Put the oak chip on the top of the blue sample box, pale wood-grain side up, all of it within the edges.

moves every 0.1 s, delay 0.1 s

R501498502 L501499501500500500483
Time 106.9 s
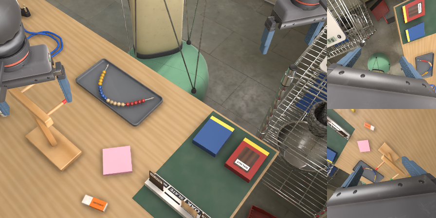C555 R437626339500600500403500474110e349588430 L574635390500600500403500474110e667602472

L497499496500499500500
L490501487499497500466
L482503475498495499500
L475505464498493498475
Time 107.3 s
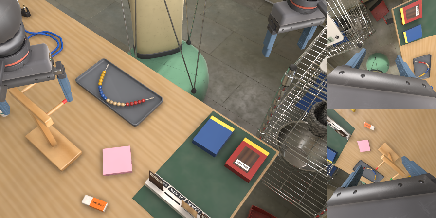C555 R437626340500600500403500474110e349588430 L569636384501600499405500470076e662602467

L470505458498492498500
R500498501 L469506457497492499483
L470506457496491499500
L470507457496491499483
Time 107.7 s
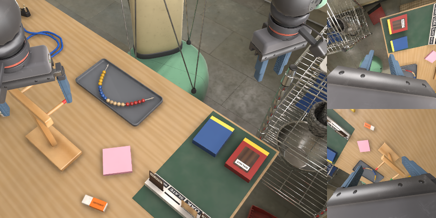C555 R436626339500600500403500474110e349588430 L556639365503600496409501459043e647603452

R501497502 L470507457497491498500
L469508457497492498500
L469509457496492499500
L470510456496491499500
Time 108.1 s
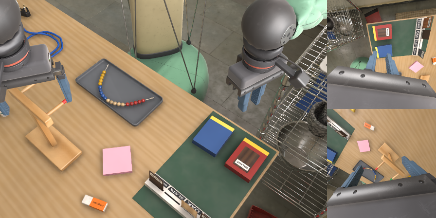C555 R436626339500600500403500474110e349588430 L544643348506600494414502449026e633602443

L471510457497491498500
L470511458497492498500
L471513459496492499500
L472515460496491499500
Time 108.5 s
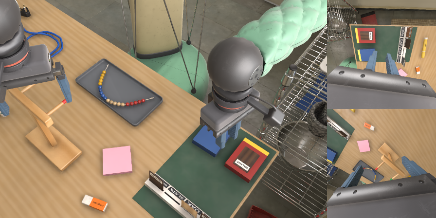C555 R436626339500600500403500474110e349587430 L529649327510599491422502437026e606602430

L472518460496491498500
L472521461496492498500
L476525466496492499500
L482529473497492499500
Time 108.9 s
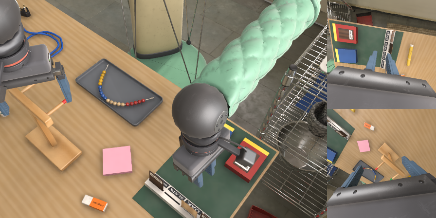C555 R436626339500600500403500474110e349587430 L517659310513599489431501427026e580603424

L489527482497494499500
L495521492497496499500
R502498502 L500512499
L501504501499499500500
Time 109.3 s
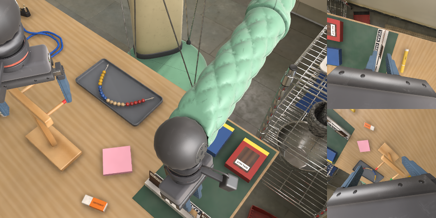C555 R437626339500600500403500474110e349587430 L514669305515598488436500423026e569607423

hold
hold
R500498501 L500498502
hold
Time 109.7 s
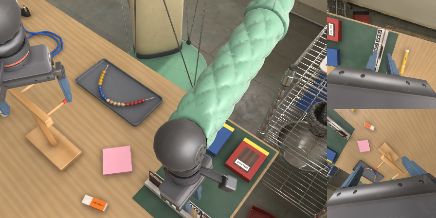C555 R436626340500600500403500474110e349587430 L514669304515598488436500423026e568607423

Le479494498
Le481484498
Le480482498
Le477485498
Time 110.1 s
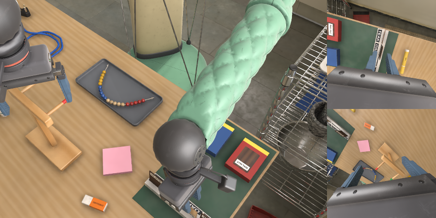C555 R437626339500600500403500474110e349588430 L514670305515598487436500423026e568600422

Le475488498
Le474491498
Le476493500
Le474493499
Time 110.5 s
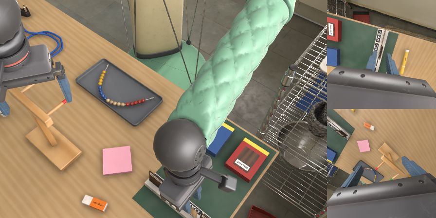C555 R437626339500600500403500474110e349587430 L514669304515598487437500423026e566591422

hold
hold
hold
hold
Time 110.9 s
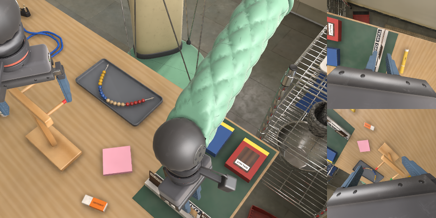C555 R437626339500600500403500474110e349588430 L514669304515598488436500423026e565587422

hold
hold
L501506503500501500500
L501514503
L501517503499501500500
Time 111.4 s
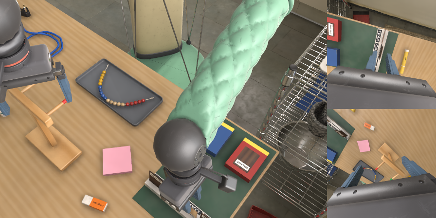C555 R436626340500600500403500474110e349588430 L514672305515598488436500423026e565590422

L500514503499501500500
L500512503
L501509502
L501505502
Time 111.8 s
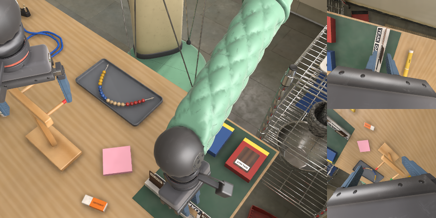C555 R437626339500600500403500474110e349588430 L514678305515598487435500424026e565593422

hold
hold
L501498503500500500474
hold
hold
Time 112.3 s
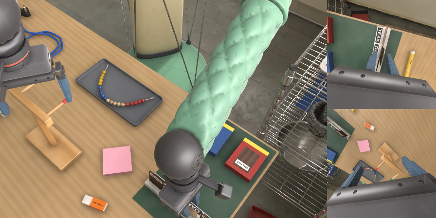C555 R437626339500600500403500474110e349588430 L514679305515598487435500424026e565593422

L500498502
hold
hold
hold
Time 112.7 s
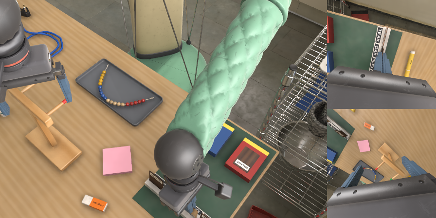C555 R437626339500600500403500474110e349588430 L514679305515598487435500424000e564593422

hold
L501493502
L501487502
L501479502
L502475503
L508476511496500502500
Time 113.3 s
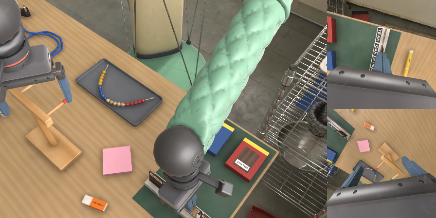C555 R437626339500600500403500474110e349588430 L513674305515598487435500424000e566589422

L514481521493500505500
L519485530491499508500
R502498502 L518491536489499510500
L518495539488499510500
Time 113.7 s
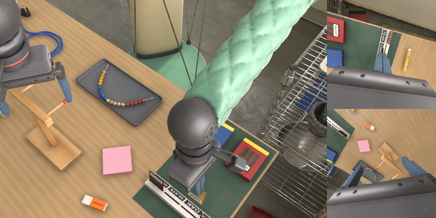C555 R437626340500600500403500474110e349588430 L519667314507597476436486424000e594576426

R500499501 L517498541487499511500
L515500542486499512500
L515502543485499513500
L515504543485499513500
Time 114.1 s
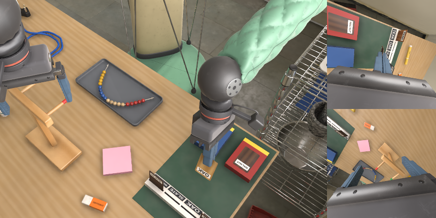C555 R436626340500600500403500474110e349588430 L525667329495591460441465428000e615571434

L514507543486499512500
R500498501 L512509544487499512500
L510512542488500511500
L509514537490500509500
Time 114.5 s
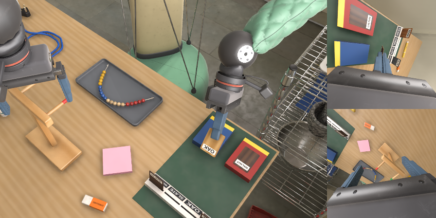C555 R437626339500600500403500474110e349588430 L532670349479577439452438438000e643580450

R501498501 L507513526493500506500e521533515
L504510516
R500498501 L501504507499500501500
hold
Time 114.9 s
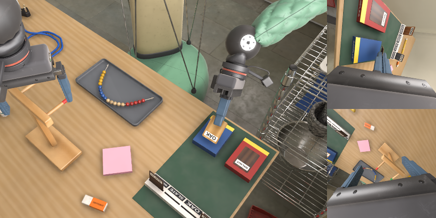C555 R437626339500600500403500474110e349588430 L534675359473570433457430444000e650589454

hold
hold
hold
R501498502
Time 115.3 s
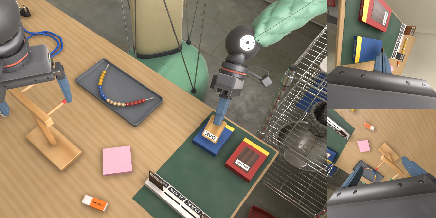C555 R437626339500600500403500474110e349588430 L534675359473569433457429444000e651589455

L501498502
hold
hold
R501498501
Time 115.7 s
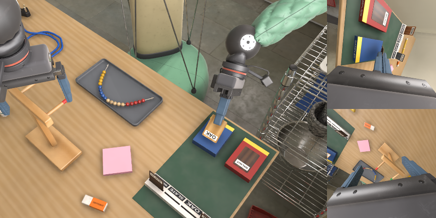C555 R437626339500600500403500474110e349588430 L534675359473569433457429444000e651589455

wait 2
L500502501
L500507501
L500508502
L500507502
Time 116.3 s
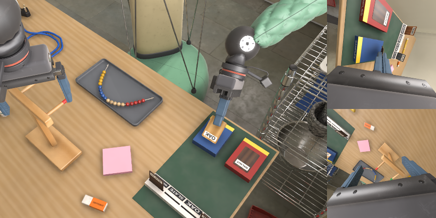C555 R437626339500600500403500474110e349588430 L534677359473569433457429444000e651591455

L500503501499500500500
hold
hold
L501499502500500500522
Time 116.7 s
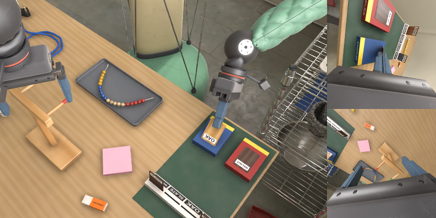C555 R437626339500600500403500474110e349588430 L534679359473569433457429444000e650593455

hold
hold
hold
hold
L502501503
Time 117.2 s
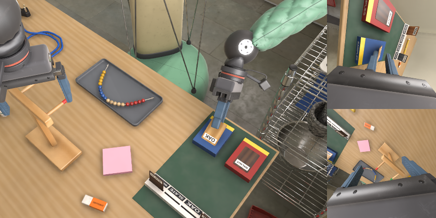C555 R437626339500600500403500474110e349588430 L534679359473569433457429444022e651593455

L505505507
L506507509
L506507508
L506504508
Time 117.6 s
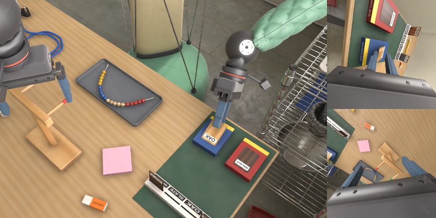C555 R437626339500600500403500474110e349588430 L536681361473569433457429444022e652595456

L505501508
L505499508
L506498508
L509491511e506492505
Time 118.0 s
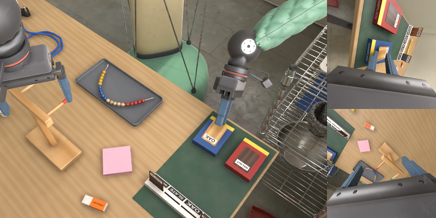C555 R437626339500600500403500474110e349588430 L538683365473569433457429444022e655596459

L512481516
L513468517
L511460515e510474511
L507463510e506473507
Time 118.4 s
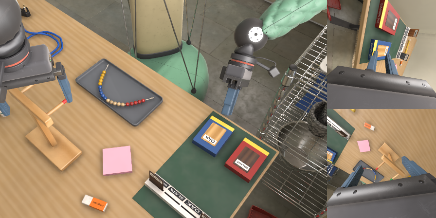C555 R437626339500600500403500474110e349588430 L542676370473569433457429444022e660591464

L504475506e502482503
L502486503e498491499
hold
L501498501
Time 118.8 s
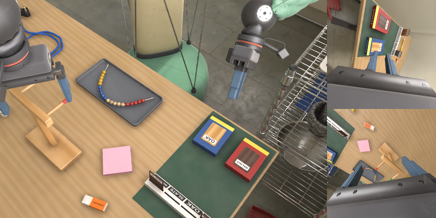C555 R437626339500600500403500474110e349588430 L544664372473569433457429444022e663582467

hold
hold
hold
hold
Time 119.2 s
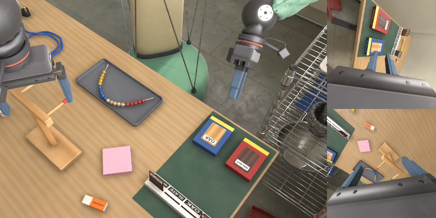C555 R437626339500600500403500474110e349588430 L544664372473569433457429444022e663582467

hold
hold
hold
hold
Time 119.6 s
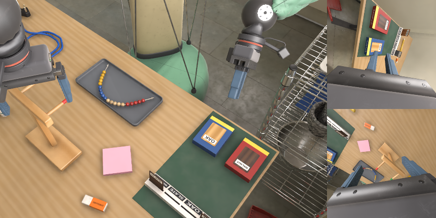C555 R437626339500600500403500474110e349588430 L544664372473569433457429444022e663582467

hold
hold
hold
hold
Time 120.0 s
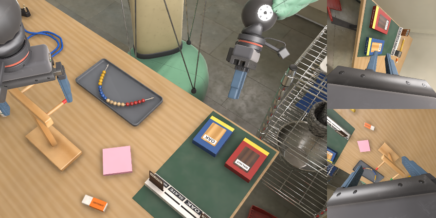C555 R437626339500600500403500474110e349588430 L544664372473569433457429444022e663582467

done
